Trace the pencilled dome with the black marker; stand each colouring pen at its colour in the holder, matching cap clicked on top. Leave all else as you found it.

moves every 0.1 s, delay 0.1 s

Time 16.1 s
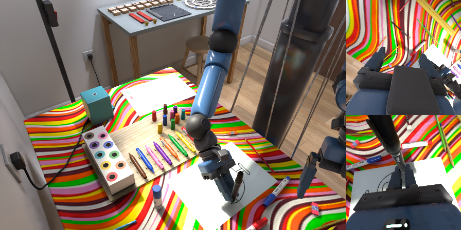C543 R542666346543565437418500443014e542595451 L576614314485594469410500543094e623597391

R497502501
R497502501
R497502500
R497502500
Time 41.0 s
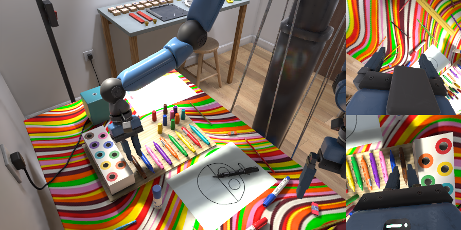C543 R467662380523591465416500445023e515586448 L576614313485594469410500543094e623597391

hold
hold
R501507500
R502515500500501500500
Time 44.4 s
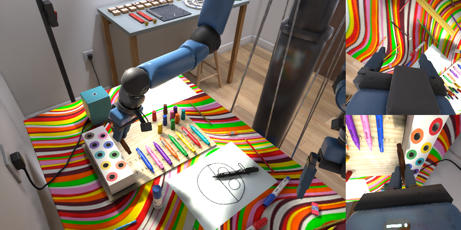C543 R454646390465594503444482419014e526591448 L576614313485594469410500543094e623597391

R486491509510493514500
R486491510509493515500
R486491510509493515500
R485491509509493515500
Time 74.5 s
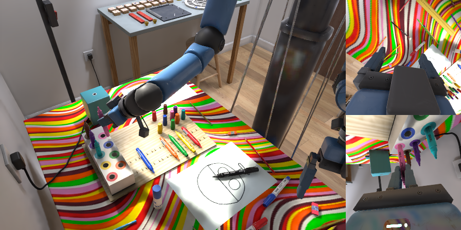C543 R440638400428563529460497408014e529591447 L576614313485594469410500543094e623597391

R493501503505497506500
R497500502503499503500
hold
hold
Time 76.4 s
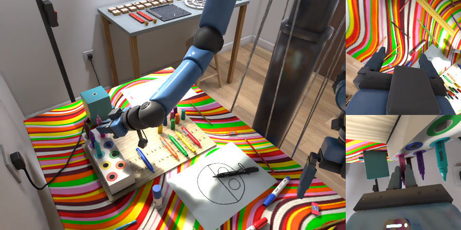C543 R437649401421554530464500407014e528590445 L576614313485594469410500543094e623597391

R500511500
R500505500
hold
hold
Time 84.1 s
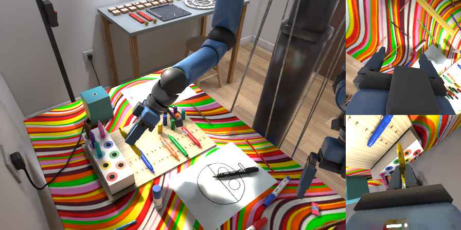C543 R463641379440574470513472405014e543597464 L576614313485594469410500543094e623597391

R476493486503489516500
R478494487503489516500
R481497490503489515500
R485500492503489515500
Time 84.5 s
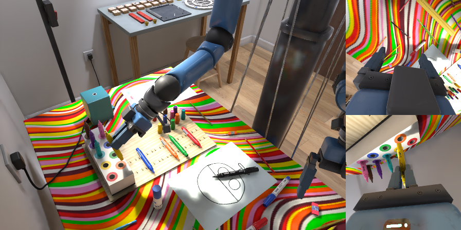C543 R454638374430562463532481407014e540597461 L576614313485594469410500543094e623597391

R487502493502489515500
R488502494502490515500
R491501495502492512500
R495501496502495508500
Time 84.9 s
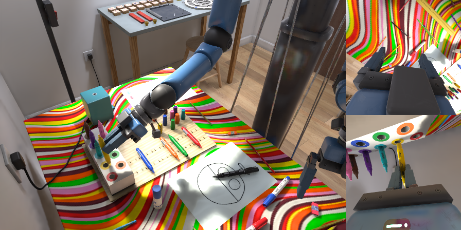C543 R447639370424545453551497414014e539596460 L576614313485594469410500543094e623597391

R497500499501497504500
R499500500
hold
hold
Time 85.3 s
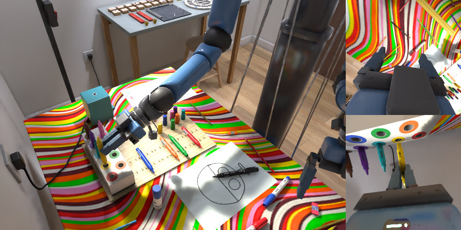C543 R446639369424542450555500416014e538596460 L576614313485594469410500543094e623597391

R500504500
R500508500
R500512500
R500515501500500499500
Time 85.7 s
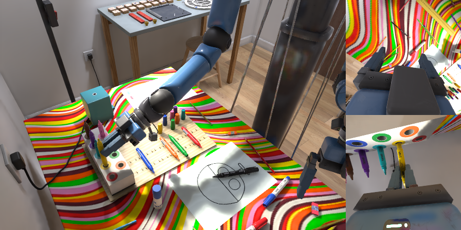C543 R446641369424542450555500416014e538596460 L576614313485594469410500543094e623597391

R500516501
R500517500
R500519500
R500517500500500500512
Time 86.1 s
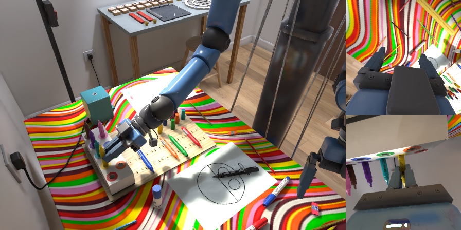C543 R445649369424542450555500416014e536595458 L576614313485594469410500543094e623597391

R501512500
R500505500
R500502500
hold
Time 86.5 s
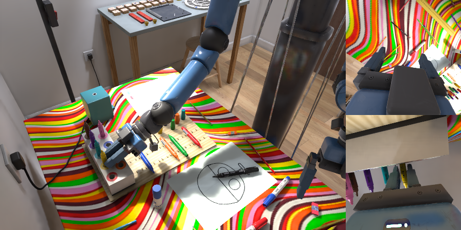C543 R445653369424542450555500416026e535595456 L576614313485594469410500543094e623597391

hold
hold
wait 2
R505497504501499500500
R510494507503498499497
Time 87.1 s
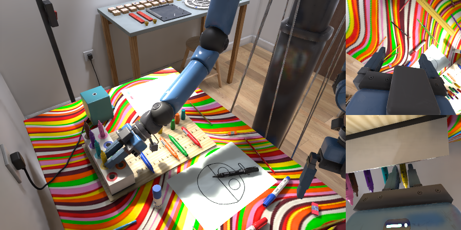C543 R446654369424542450555500416026e534595456 L576614313485594469410500543094e623597391

R514491511506496499500
R516490513509494499500
R517491513512491498500
R518493512514489497500
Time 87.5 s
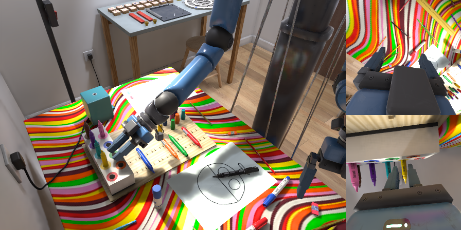C543 R452650374429550450561508421024e540597463 L576614313485594469410500543094e623597391

R521498512515489497500
R523502512515489497500
R523504513515489497500
R523504513515489497500
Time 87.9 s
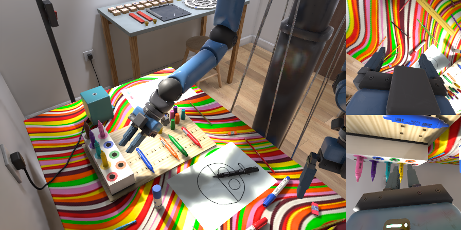C543 R462649380440564452574520436023e545598469 L576614313485594469410500543094e623597391

R523504513516489497500
R523504514516489497500
R522504513515489497500
R522504513515489497500
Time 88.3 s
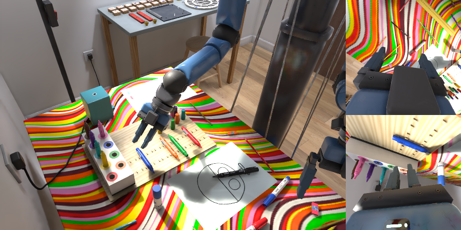C543 R471651385450576458583529452023e548598473 L576614313485594469410500543094e623597391

R523504513515489497500
R523504513515489497500
R522504513515489496500
R522504513515489496500
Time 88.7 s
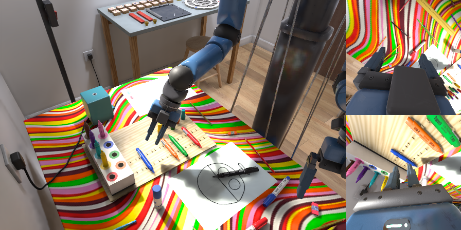C543 R481653391460586469591533475023e550598475 L576614313485594469410500543094e623597391

R522503513515489497500
R523504513516490497500
R523504512516490497500
R522503512515489497500
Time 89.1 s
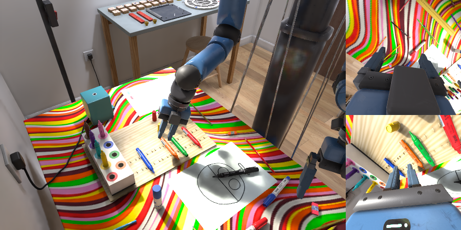C543 R492655397469594487595531501023e550598475 L576614313485594469410500543094e623597391

R522503512515489497500
R522503512515489496500
R522503512515489496500
R522504513515489497500
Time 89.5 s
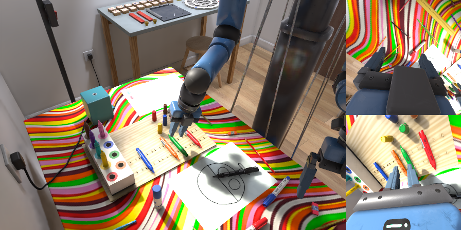C543 R502656403475597504594524524023e549598473 L576614313485594469410500543094e623597391

R522504513515490497500
R522503512515490497500
R521505510515489497500
R518508509515489497500
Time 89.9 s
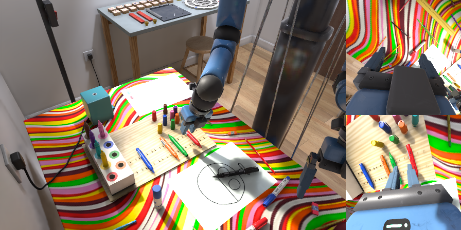C543 R512658408477595522589512543023e549598471 L576614313485594469410500543094e623597391

R512509507512492497500
R507508504508494498500
R504504502505497499500
hold
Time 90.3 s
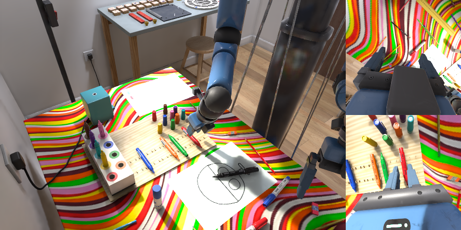C543 R517661410477591534584501554023e548598468 L576614313485594469410500543094e623597391

R500500500
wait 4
R500500499
hold
hold
R500500500
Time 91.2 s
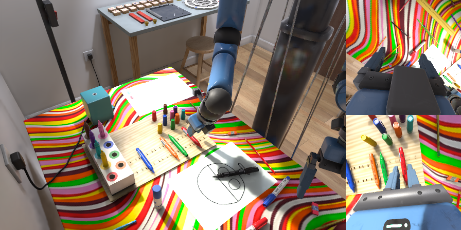C543 R517662410477590536584500554023e548598466 L576614313485594469410500543094e623597391

hold
R500503500
R499510500
R499516500
R500519500
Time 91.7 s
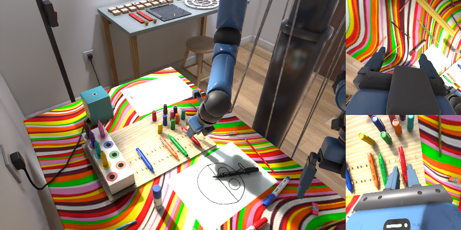C543 R517665410477590536584500554023e548598466 L576614313485594469410500543094e623597391

R500516500
R500509500
R500503500
hold
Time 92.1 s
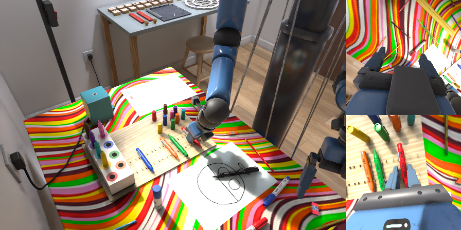C543 R517670410477590536584500554023e548598464 L576614313485594469410500543094e623597391

R501500500500500500477
hold
R500500500
hold
hold
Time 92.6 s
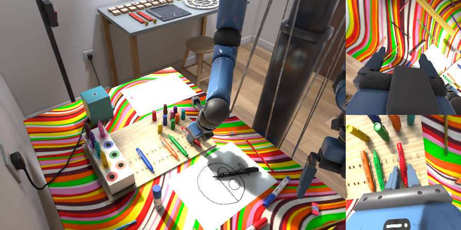C543 R517671410477590536584500554023e548598464 L576614313485594469410500543094e623597391

hold
hold
hold
R500496500499500500500
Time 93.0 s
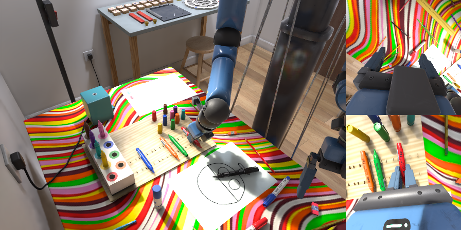C543 R517671410477590536584500554014e548598464 L576614313485594469410500543094e623597391

R500491500498501499500
R497485498495502499500
R492481495491504500500
R487480491488506500500
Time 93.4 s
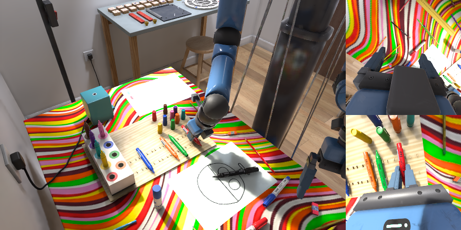C543 R516667409478592532585501553014e548598467 L576614313485594469410500543094e623597391

R482481487486507499500
R479482485484508499500
R479482485484508499500
R479482486484508499500
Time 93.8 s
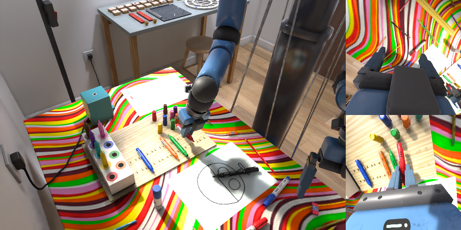C543 R509658404482597514590511542014e548598471 L576614313485594469410500543094e623597391

R479482485484508500500
R478484484484508500500
R476486482484508499500
R473488480483508499500
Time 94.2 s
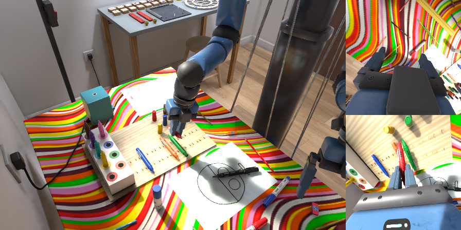C543 R499651398483598492594518527014e548598472 L576614313485594469410500543094e623597391

R471490479483509499500
R471492479484509499500
R471492479484508500500
R471491479484508500500
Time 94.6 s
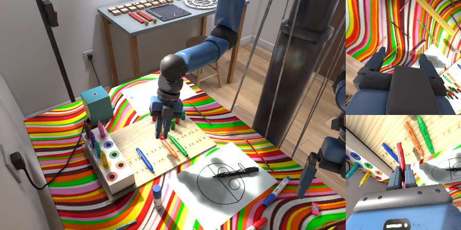C543 R487646389482594470597521509014e545598470 L576614313485594469410500543094e623597391

R471491479484508499500
R470491478483508499500
R470491478483508500500
R471491479484508500500
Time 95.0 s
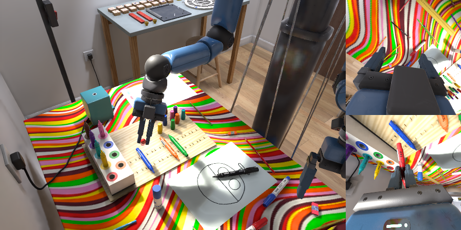C543 R474643379479584450598520492014e541597466 L576614313485594469410500543094e623597391

R471491479484508499500
R472491479483508499500
R475493480484508499500
R482496481484508499500
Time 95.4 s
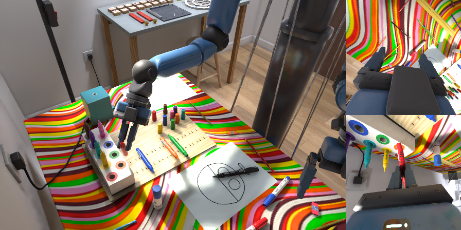C543 R460639370472570434596515476014e536596463 L576614313485594469410500543094e623597391

R488499483484508499500
R492501485484508500500
R495502487485508500500
R497502490488506499500
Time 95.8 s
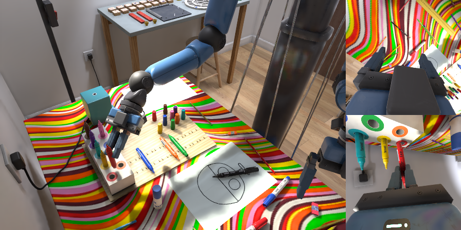C543 R454638362464552423592506461014e533595461 L576614313485594469410500543094e623597391

R498501493492504499500
R499501497496502500500
hold
hold
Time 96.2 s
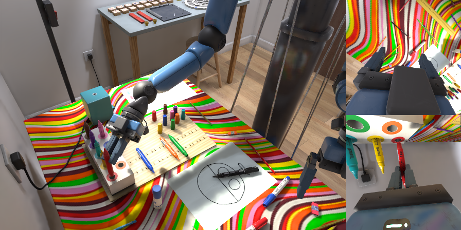C543 R453639359459542419589500455014e533595460 L576614313485594469410500543094e623597391

hold
hold
R499503500
R499508501
R499512501
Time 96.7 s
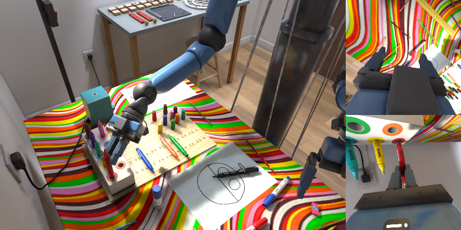C543 R452640359459542419589500455014e533595460 L576614313485594469410500543094e623597391

R500514500
R500516500
R500518500
R500519500
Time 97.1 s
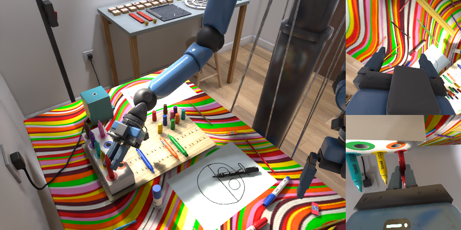C543 R452647359459542419589500455014e531595458 L576614313485594469410500543094e623597391

R500517500501500500512
R500511501
R501506501
hold
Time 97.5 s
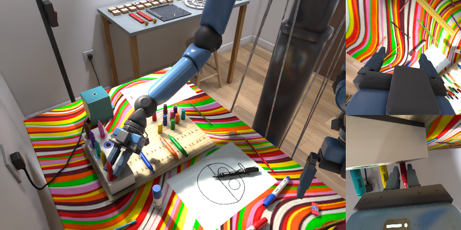C543 R452653359459543419589501455026e529594456 L576614313485594469410500543094e623597391

hold
hold
hold
hold
